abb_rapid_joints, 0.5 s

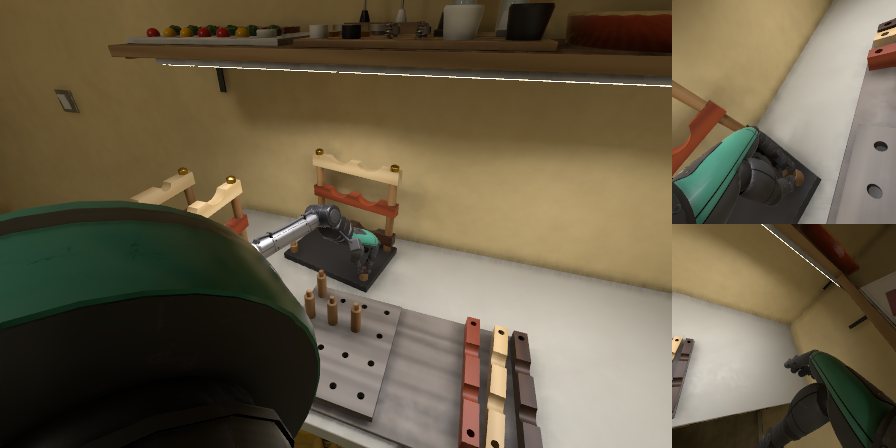R joints 73 28 -42 112 48 -116 54, 464 -92 423, 0 0 -100, 100 0 0, 96, tips 15 -12 123, 21 106 124, 4 106 125, -13 107 122, -28 104 102. L joints 8 54 1 68 71 -49 -29, 477 563 59, 4 0 -100, -100 6 -4, 3, tips 15 -34 124, 23 -51 126, 6 -54 125, -10 -42 60, -22 -41 54. Torso joints 387. Base. Head 56 33. Camera 57 73 616, 47 69 -55, 82 -57 -1
T_ROB_R: MoveAbsJ [72.9,27.7,-42.0,112.3,47.8,-115.7,53.6], vmax, fine, tool0;
T_ROB_R: g_MoveTo 96.0;
T_ROB_R: Set_thumb [14.9,-12.0,123.1];
T_ROB_R: Set_index [21.1,105.6,124.2];
T_ROB_R: Set_middle [3.9,106.3,125.3];
T_ROB_R: Set_ring [-12.5,106.7,121.6];
T_ROB_R: Set_little [-28.1,104.4,102.2];
T_ROB_L: MoveAbsJ [8.1,54.1,1.1,67.9,71.3,-48.9,-29.1], vmax, fine, tool0;
T_ROB_L: g_MoveTo 3.4;
T_ROB_L: Set_thumb [15.0,-34.0,124.0];
T_ROB_L: Set_index [23.3,-51.0,125.9];
T_ROB_L: Set_middle [6.1,-53.6,125.1];
T_ROB_L: Set_ring [-10.2,-41.6,59.9];
T_ROB_L: Set_little [-21.6,-40.7,54.4];
Set_torso [387.0];
Set_base [0.0,0.0,0.0];
Set_head [55.5,32.6];

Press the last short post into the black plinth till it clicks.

T_ROB_R: MoveAbsJ [73.3,26.9,-42.7,111.1,47.3,-115.4,53.5], vmax, fine, tool0;
T_ROB_L: MoveAbsJ [10.3,51.3,-0.5,62.5,71.9,-47.1,-33.7], vmax, fine, tool0;
T_ROB_L: g_MoveTo 0.0;
T_ROB_L: Set_thumb [16.9,-48.9,119.5];
T_ROB_L: Set_index [22.0,-44.3,122.3];
T_ROB_L: Set_middle [5.8,-46.8,122.3];
T_ROB_L: Set_ring [-10.2,-42.8,56.2];
T_ROB_L: Set_little [-21.8,-41.7,51.5];
Set_base [0.1,-0.1,0.0];
